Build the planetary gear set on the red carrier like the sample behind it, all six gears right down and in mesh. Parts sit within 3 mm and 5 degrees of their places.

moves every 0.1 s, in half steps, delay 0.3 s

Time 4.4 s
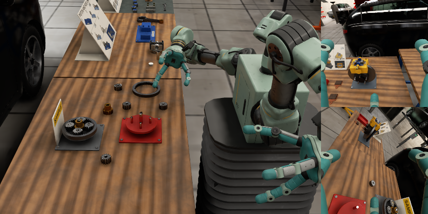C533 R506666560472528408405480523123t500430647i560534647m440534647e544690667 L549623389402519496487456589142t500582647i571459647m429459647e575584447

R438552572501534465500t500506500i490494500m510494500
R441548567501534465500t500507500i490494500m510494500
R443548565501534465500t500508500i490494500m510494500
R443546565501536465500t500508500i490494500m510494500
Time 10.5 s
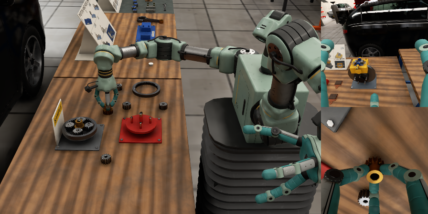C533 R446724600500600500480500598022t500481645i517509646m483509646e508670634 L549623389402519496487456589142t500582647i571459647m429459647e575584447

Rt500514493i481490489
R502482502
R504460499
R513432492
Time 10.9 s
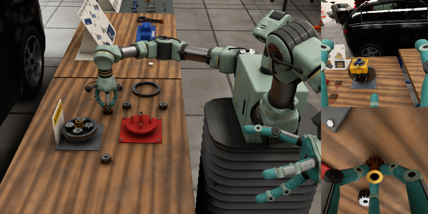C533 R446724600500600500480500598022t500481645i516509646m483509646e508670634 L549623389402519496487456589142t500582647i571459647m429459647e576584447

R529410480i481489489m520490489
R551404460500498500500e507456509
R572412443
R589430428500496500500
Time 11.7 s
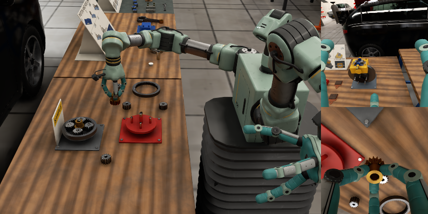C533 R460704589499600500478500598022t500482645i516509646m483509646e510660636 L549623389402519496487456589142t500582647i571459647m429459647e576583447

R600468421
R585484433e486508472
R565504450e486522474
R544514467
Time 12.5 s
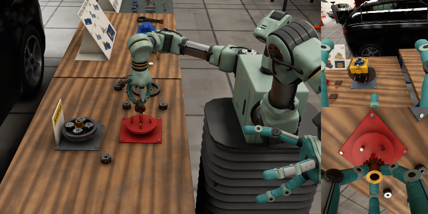C533 R484699568500600500476500597022t500482645i516509646m483509646e507661631 L549623389402519496487456589142t500582647i571459647m429459647e575584447

hold
hold
R502498502500500500500
R500500502
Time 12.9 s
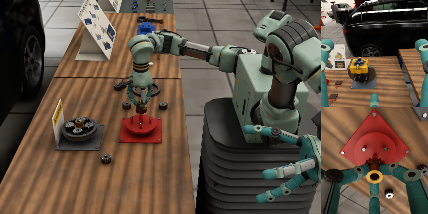C533 R484700567500600500476500597022t500482645i517509646m483510646e507662631 L549623389402519496487456589142t500582647i571459647m429459647e575584447

R500506502
R500508502
R500512502
R500512502i481490489m519490489
R502512502
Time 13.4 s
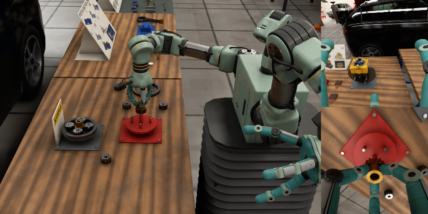C533 R484701567500600500476500597022t500482645i517509646m483510646e507663631 L549623389402519496487456589142t500582647i571459647m429459647e575584447

R502512502
R502512502
R502512502
R502512502
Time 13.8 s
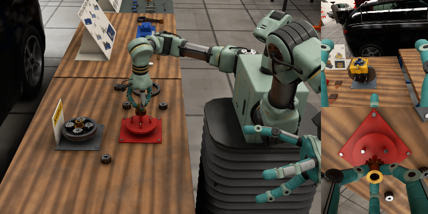C533 R484703567500600500476500597022t500482645i516509646m483509646e507664631 L549623389402519496487456589142t500582647i571459647m429459647e575584447

R502512502
R502510502
R502510502
R502512502
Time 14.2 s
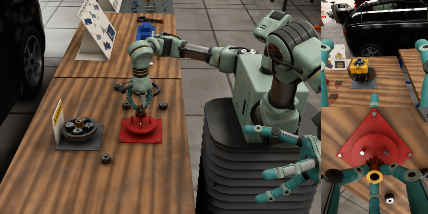C533 R484706567500600500476500597022t500482645i516509646m483509646e507666631 L549623389402519496487456589142t500582647i571459647m429459647e575584447

R502512502
R502512502
R502512502
R502512502
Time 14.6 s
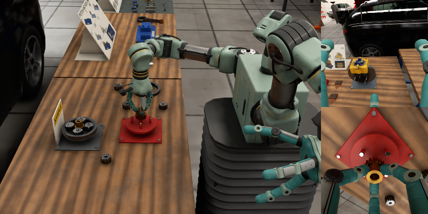C533 R484708567500600500476500597022t500482645i516509646m483509646e507668631 L549623389402519496487456589142t500582647i571459647m429459647e575584447

R502512502
R502512502
R502512502
R502512502
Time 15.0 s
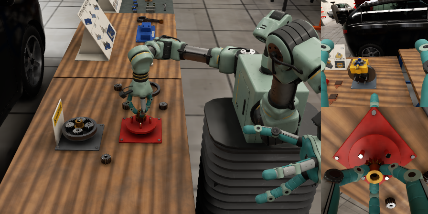C533 R484710567500600500476500597022t500482645i516509646m483509646e507669631 L549623389402519496487456589142t500582647i571459647m429459647e575584447

R502512502
hold
hold
hold
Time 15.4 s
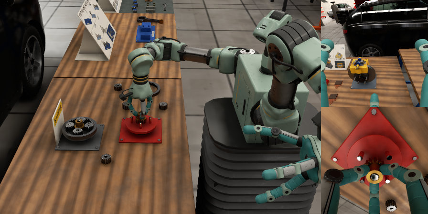C533 R484713567500600500476500597022t500482645i516509646m483509646e507671632 L549623389402519496487456589142t500582647i571459647m429459647e575584447

hold
Ri482488489m520490489
R502500502t500508497i490493495m512494495
Rt500501500i499499500m501499500
Rt500499500i501501500m499501500
Rt500497500i502501500m498501500
Rt500496499i503502499m497502499
Rt500492500i507504500m494504500
Rt500490500i509505500m492505500
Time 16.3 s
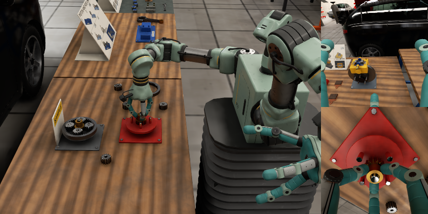C533 R484714567500600500476500597026t500480646i518510646m481510646e507671632 L549623389402519496487456589142t500582647i571459647m429459647e575584447

R502496502t500492501
Ri504503501
Rt500496502
Rt500496501
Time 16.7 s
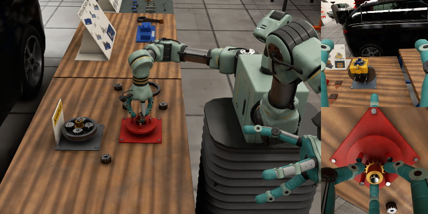C533 R484714567500600500476500597043t500471645i526515646m474515646e507672632 L549623389402519496487456589142t500582647i571459647m429459647e575584447

Rt500496501i501500500
R500488500m499501501
R500466500t500497501
R495446493496502503500e495472491
R484436476486504504500e494484489
R474446461475506508500t500501500
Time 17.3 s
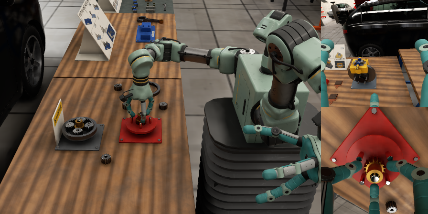C533 R484713567500600500476500597050t500466647i528516647m472516647e507670632 L549623389402519496487456589142t500582647i571459647m429459647e575584447

R466466448466508513500t500502499
R464490445460508516500
R464506445458510516500
R464514449456510517500
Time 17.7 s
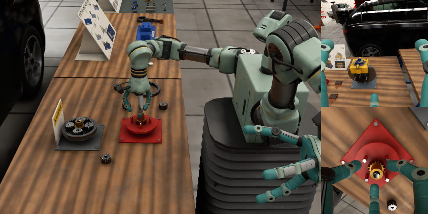C533 R480704562496599489478510597050t500466647i528516647m471516647e506670630 L549623389402519496487456589142t500582647i571459647m429459647e575584447

R466516450456510517500
R466518450456510519500
R466518450456510519500
R466520448456510519500e526606482
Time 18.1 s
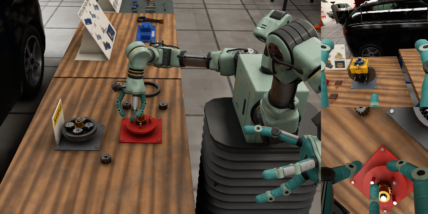C533 R473706552486593467481530594049t500468646i528516647m472516647e507682629 L549623389402519496487456589142t500582647i571459647m429459647e575584447

R464520447454510517500
R464522445456510517500
R462520445462510514500
R469518454470508513500
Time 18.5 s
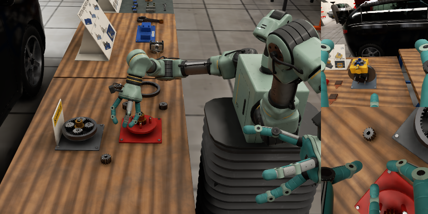C533 R467709543475581447482550585049t500468646i528516647m472516647e511698627 L549623389402519496487456589142t500582647i571459647m429459647e575584447

R480510471
hold
hold
hold
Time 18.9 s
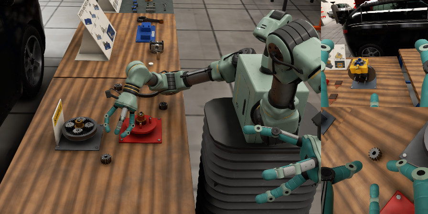C533 R461712535467568435482563575049t500468646i528516647m472516647e514710621 L549623389402519496487456589142t500582647i571459647m429459647e575584447

hold
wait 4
R496502488513498494500
R488506473527496488500
R483508464538496482500
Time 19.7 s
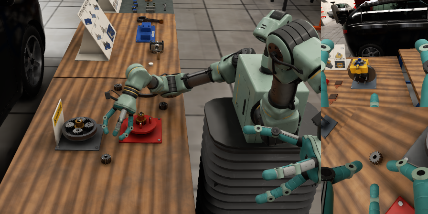C533 R461712534466567434482564575049t500468646i528516647m472516647e515711621 L549623389402519496487456589142t500582647i571459647m429459647e575584447

R482508460544496481500
R485508464546496481500
R485508466546494481500e450390422
R485508470546494481500e459394415
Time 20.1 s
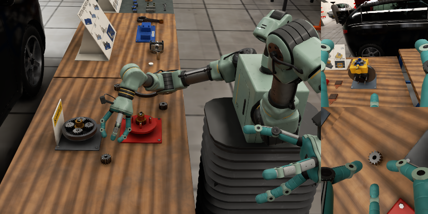C533 R458714529474580446485552584049t500468646i528516647m472516647e507700614 L549623389402519495487456589142t500582647i571459647m429459647e575584447

R486510472546494481500e467402400
R486512472546496481500
R485518470546496481500
R488526471546496481500
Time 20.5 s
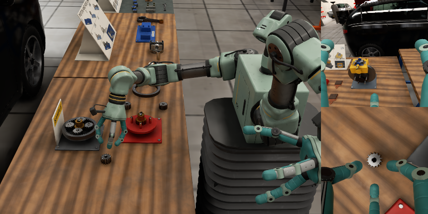C533 R456717524485593467486531594049t500468646i528516647m472516647e500684601 L549623389402519495487456589142t500582647i571459647m429459647e575584447

R491534477544496481500
R496540486532496487500
R497542494
R500532502
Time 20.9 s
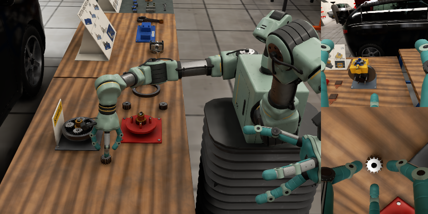C533 R454721520497600492486508599049t500468646i528516647m472516647e499672580 L549623389402519495487456589142t500582647i571459647m429459647e575584447

hold
hold
hold
hold
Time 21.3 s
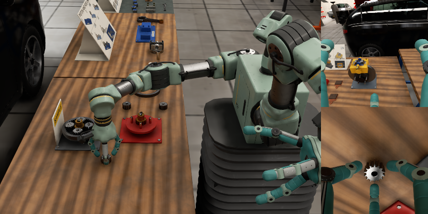C533 R453727519500600500485500599049t500468646i528516647m472516647e500672573 L549623389402519496487456589142t500582647i571459647m429459647e575584448

R502498500t500503500i496498500m505497499
R502498498t500504500
Rt500504500i496498500m505497500
Rt500504500i496498500m504498500
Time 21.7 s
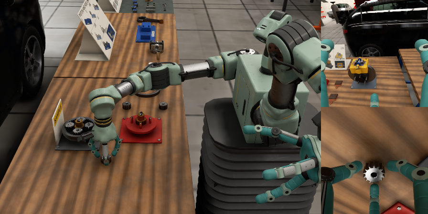C533 R453727519500600500485500599048t500468646i528516647m472516647e500673573 L549623389402519496487456589142t500582647i571459647m429459647e575584447

Rt500504500i496498500m504498500
Rt500504500m500500499
Rt500504498i493496497m508496497
R502492502t500509496i486492493m515491493
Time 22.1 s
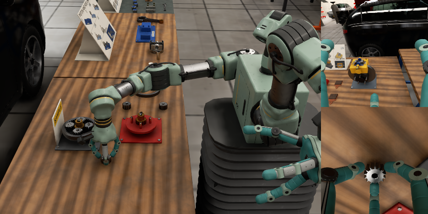C533 R453728519500600500485500599038t500473646i523513647m477513647e500673572 L549623389402519496487456589142t500582647i571459647m429459647e575584447

R503472504500502500500t500510495i484491492m517490492
R505444503500504500500t500511496
R507410505500510500500t500512495i484491492m515492492
R509386509500516500500t500513495i483490492m516492492
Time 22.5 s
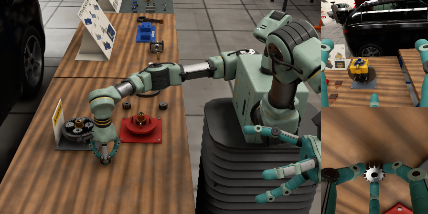C533 R453727519500600500485500599033t500475645i521512646m479511646e500672572 L549623389402519496487456589142t500582647i571459647m429459647e575584447

R517370518500520500500t500515494i481488490m519490491
R524366529500524500500t500517493i478487488m521489489e499424522
R541378547500528500500t500518492i477486487m522488488
R556398567500532500500t500517492
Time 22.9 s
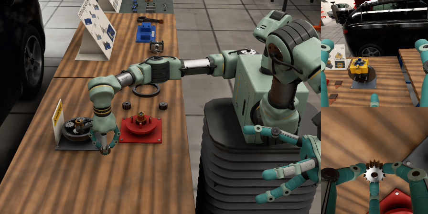C533 R454711520500600500492500600032t500476645i521512646m480511645e500662573 L549623389402519496487456589142t500582647i571459647m429459647e576584447

R571432587500534500500i478487488m521488489e495468618
R584464601500534500500i479487488m520489489
R591488610500534498500t500516493i479487489
R593498612500534498500
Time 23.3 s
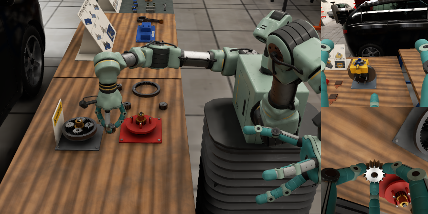C533 R461694528499600500509500600031t500476645i521512645m480511645e499653586 L549623389402519496488456589142t500582647i571459647m429459647e576584448

R593500614500534498500e517516629
R593502612500534498500e525516626
R593510612500532498500i480487489m519489490
R590522606502530498500
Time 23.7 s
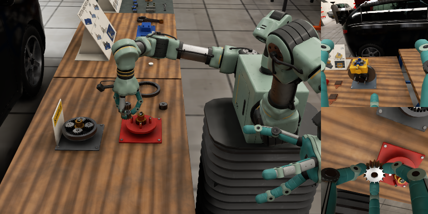C533 R476693546499600500527501596031t500476645i521512646m480511645e500655609 L549623389402519496488456589142t500582647i571459647m429459647e576584447

R576546590502526498500t500515493
R559568568502522498500
R536576541500516498500
R519570521500512498500
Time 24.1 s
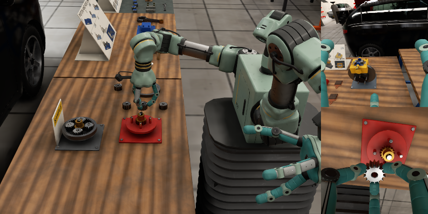C533 R490696562499600500543501590031t500476645i521512646m480511645e505659627 L549623389402519496488456589142t500582647i571459647m429459647e575584447

R509546509
R505524503
hold
hold
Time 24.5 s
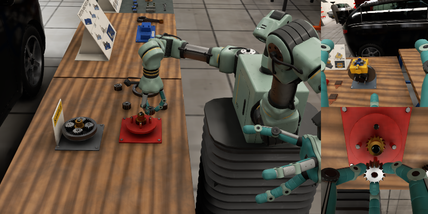C533 R494708567500600500550500587031t500476645i521512646m480511645e508669633 L549623389402519496487456589142t500582647i571459647m429459647e575584447

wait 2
R503500504500496500500
R503504504500488500500
R503508506500484502500
R501510504
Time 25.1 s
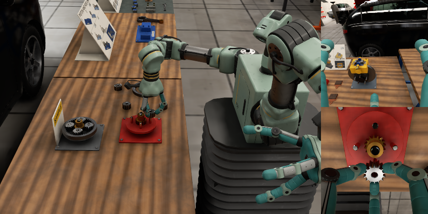C533 R494709567500600500550500586031t500476645i521512646m480511645e508669633 L549623389402519496487456589142t500582647i571459647m429459647e575584447

R501510504e503516504
R502512502 Le494502501
R502512502
R502514502
